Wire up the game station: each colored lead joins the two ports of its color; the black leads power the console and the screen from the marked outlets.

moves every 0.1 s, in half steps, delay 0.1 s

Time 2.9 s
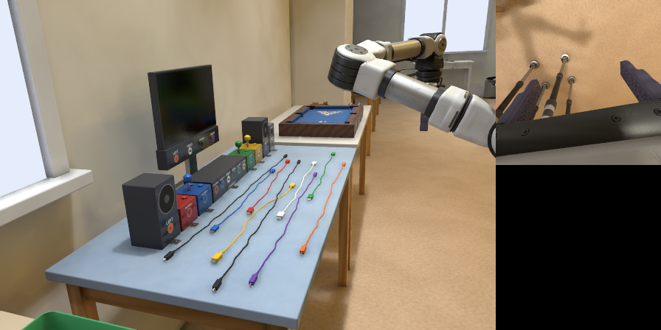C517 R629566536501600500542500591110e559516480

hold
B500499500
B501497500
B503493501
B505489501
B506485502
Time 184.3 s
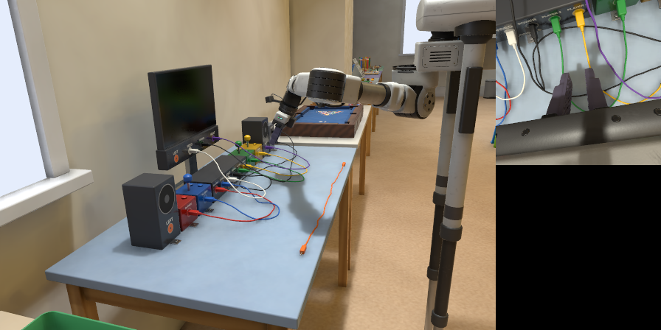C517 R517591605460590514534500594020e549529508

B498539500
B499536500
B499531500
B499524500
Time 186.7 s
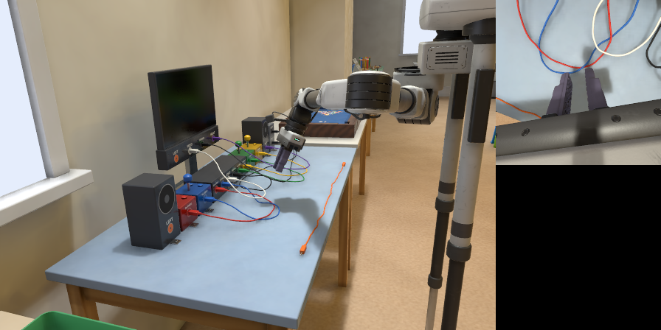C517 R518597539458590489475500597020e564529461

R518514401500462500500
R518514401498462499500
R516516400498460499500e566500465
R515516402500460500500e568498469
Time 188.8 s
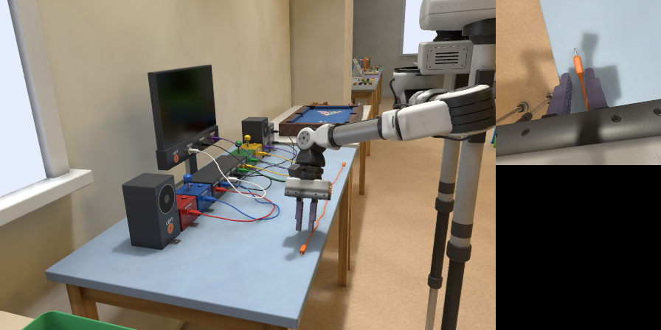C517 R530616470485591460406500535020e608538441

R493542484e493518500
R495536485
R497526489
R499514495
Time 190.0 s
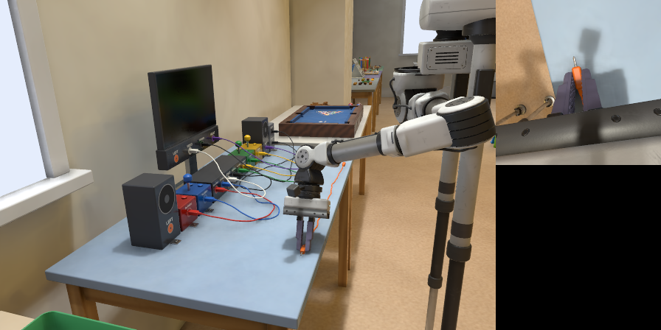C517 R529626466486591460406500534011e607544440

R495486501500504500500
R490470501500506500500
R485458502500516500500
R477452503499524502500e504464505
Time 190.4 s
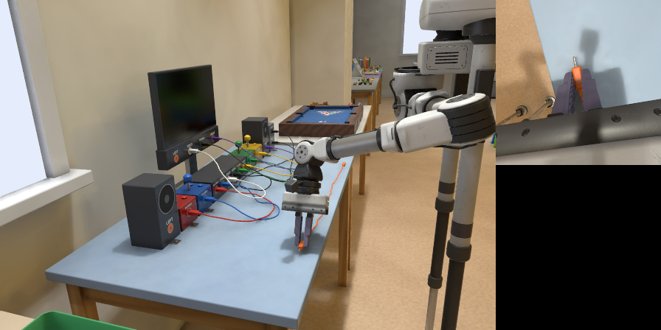C517 R527622466484591461407500537011e607542441

R464452506500532500500
R448456508500538500500
R435466510500540500500
R430476511500540500500e474490505
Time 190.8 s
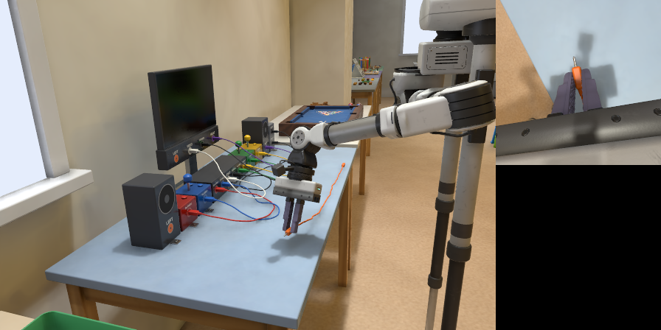C517 R519613468475591465419500558011e607536441

R427484512499540502500e468494506
R427490512499540502500e468498506
R427496512500540500500e463506508
R427498512500538500500e463510508
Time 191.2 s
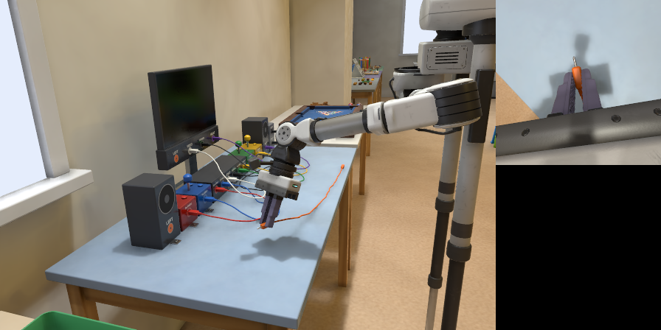C517 R504610470466590473439500579011e600534443

R427500512500538500500e463512508
R427500512499540502500e462512509
R427498512499540502500e464514509
R429500513500540500500e461516511
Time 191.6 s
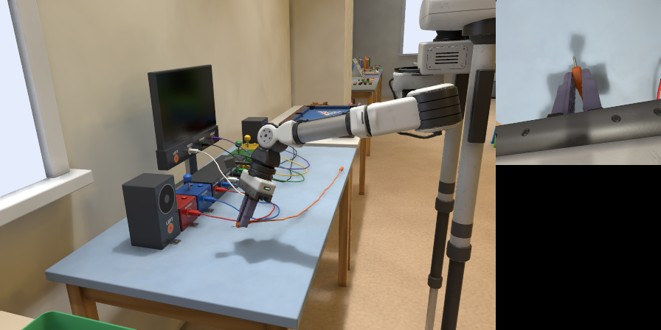C517 R489610473461590484463501593011e592536444

R427500512500540500500e459518513
R426502514500540500500e456524515
R426506514502540501500e451526519
R428508515499540502500
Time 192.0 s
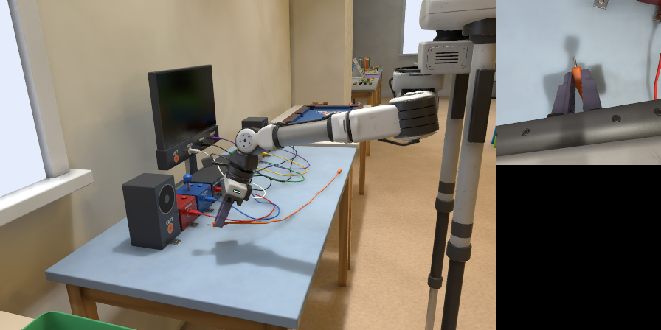C517 R474610475458591496491500600011e583540447

R431514514499538502500
R432518515499538502500
R442524514500536500500
R453526511499530502500
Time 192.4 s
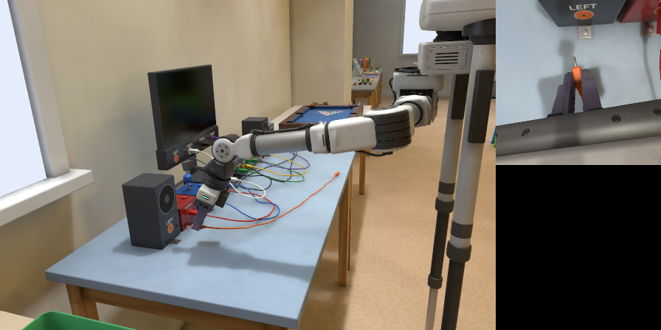C517 R459614478458590508519500598011e572547453

R469524509499522502500
R480518506499514502500e479514515
R491508504500508500500e488502509
hold
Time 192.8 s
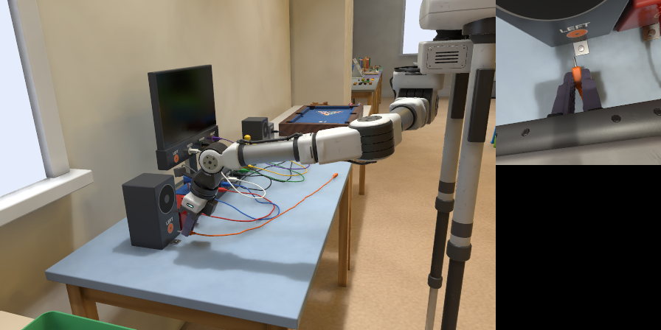C517 R453618480459590514533500595011e565553457

hold
hold
hold
hold
R491498511
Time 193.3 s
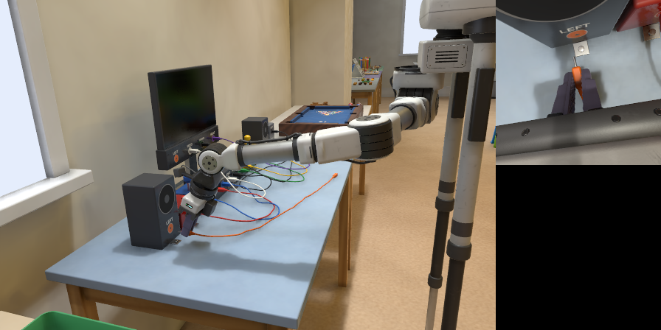C517 R453618480460590514533500594011e565553458

R483496520
R478496522
R479498515
R481498512
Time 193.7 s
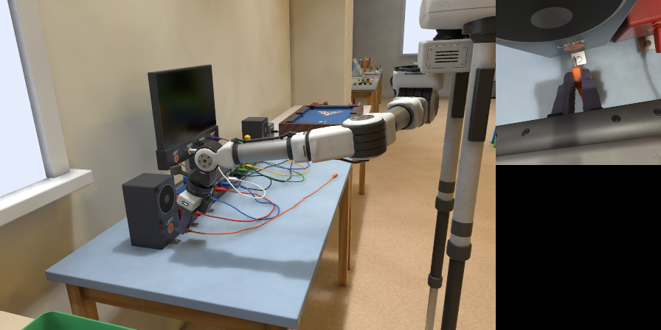C517 R450618483460590514533500594011e562553460

R484500507
R485500505
R482500506501500503500
R480498506
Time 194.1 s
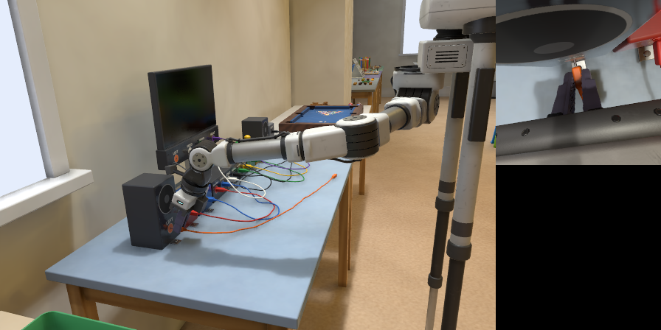C517 R447618485460591514533500594011e559554463

R477498507500500504500
R476498509501500505500
R474498508
R477498507
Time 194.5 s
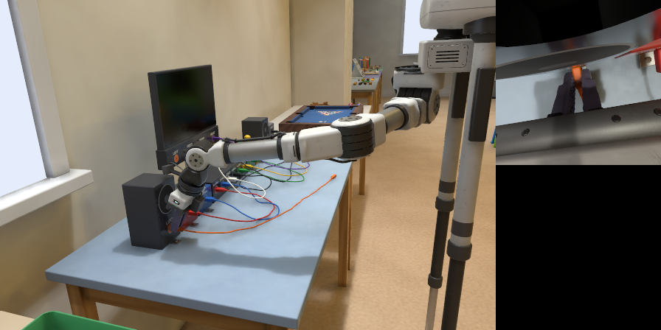C517 R445618486460591515533500594011e557554465

hold
R484498504
R492498502499500506500e503494495
R498498499500500504500e504492493
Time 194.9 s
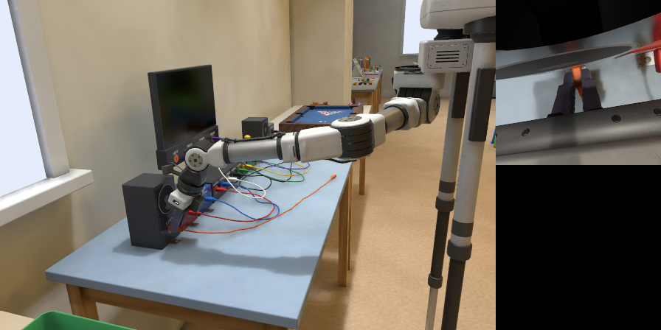C517 R445618486460591515533499594011e556555465

R503498499499500502500
R503498499
R503498499
hold
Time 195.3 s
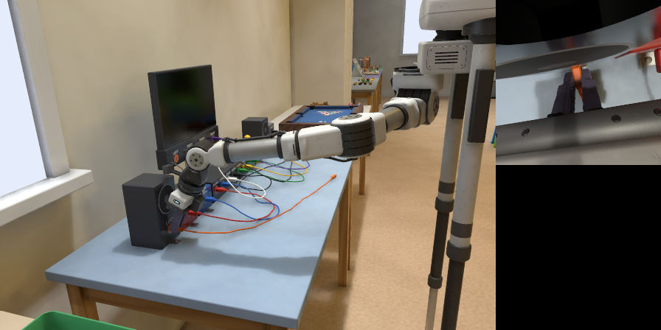C517 R445618486460590514533501594011e557553464

hold
R503498499500500500512
hold
hold
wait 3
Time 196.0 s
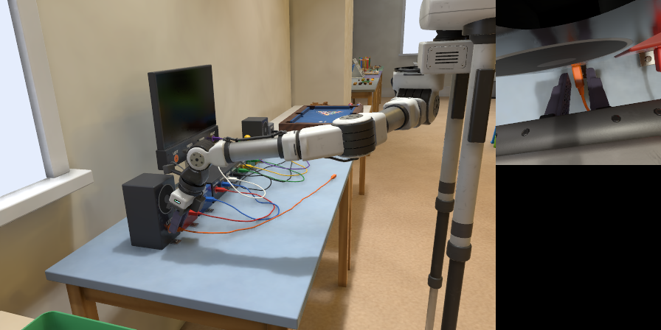C517 R445617485459590514533501594023e557553464

R505494499
R516480496
R532466501500506500500
R550460514500514500497
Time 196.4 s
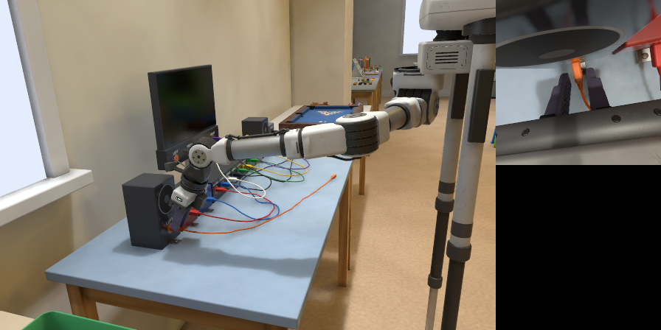C517 R447615485459590514533501594023e559552463

R567464531501522498500e547478461
R579472550501530498500
R583484567501534498500
R584492574500536500500
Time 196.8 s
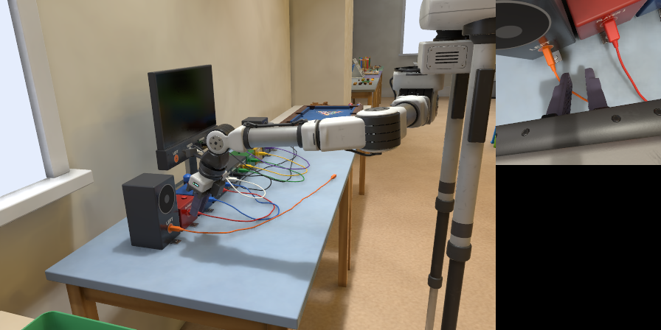C517 R461608493462590521549501587020e568548455

R583498578500534500500
R583500578501534498500
R582500580501536498500
R582502580501536498500
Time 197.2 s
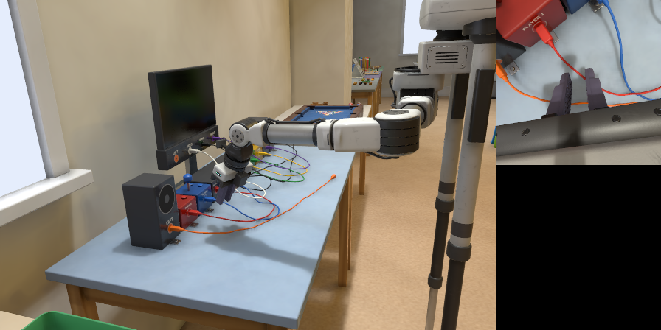C517 R478607508468590529568501573020e576549450

R582502580501536498500
R583500578501534498500
R583500578501534498500
R582500577500534500500
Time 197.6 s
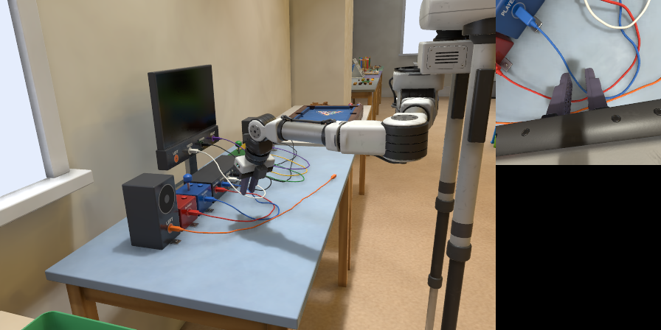C517 R496607525477590536584500554020e580552449

R582500577500534500500
R582498577501534498500
R582498577501536498500
R582500577500536500500
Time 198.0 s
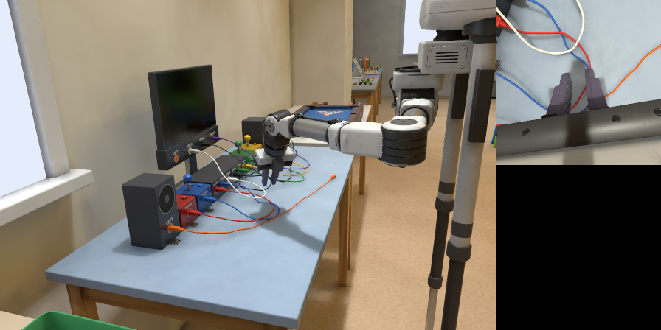C517 R512607541486590540595500532020e580554449

R582500577500534500500
R582500577501534498500
R582500577501534498500
R582500577500534500500
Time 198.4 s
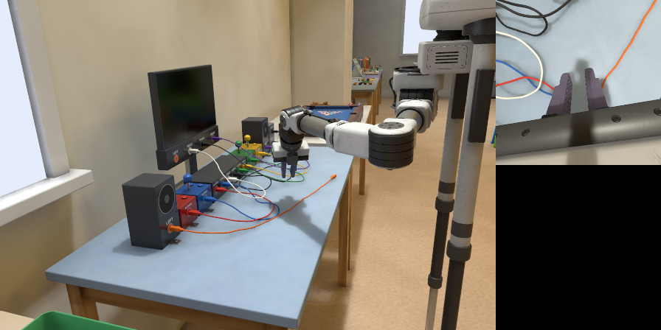C517 R529607557497590543600500507020e574556452

R582498577500534500500
R583498578501534498500
R582500577501534498500
R582502577500534500500
